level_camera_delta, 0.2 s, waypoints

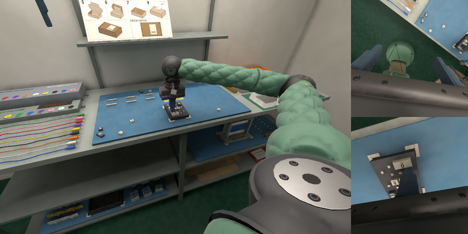R -15 406 610, 0 100 0, -95 0 -32, 0. L -352 27 379, 0 100 0, 77 0 64, 110. Base. Camera 462, 0 60 80, 100 0 0

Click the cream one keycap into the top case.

R500502500499500500500 L500500501 B500500500
